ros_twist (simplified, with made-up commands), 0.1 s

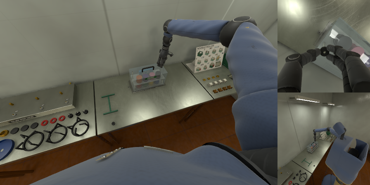R 963 -281 214, 0 0 -100, -73 68 0, 16, tips 0 -20 176, 15 18 177, -15 18 177. Base. Head -2 54. Camera 134 -10 888, 58 -2 -81, -4 -100 0

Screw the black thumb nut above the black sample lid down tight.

twist: {linear: {x: 0.004, y: -0.014, z: 0.000}, angular: {x: -0.01, y: 0.01, z: -1.91}}
gripper: {position: 0.001}
thumb: {thumb_x: 0.000, thumb_y: 0.000, thumb_z: 0.000}
index: {index_x: 0.000, index_y: 0.000, index_z: 0.000}
middle: {middle_x: 0.000, middle_y: 0.000, middle_z: 0.000}
cmd_vel: {linear: {x: 0.000, y: 0.000}, angular: {z: 0.00}}
head: {pan: 0.00, tilt: 0.00}
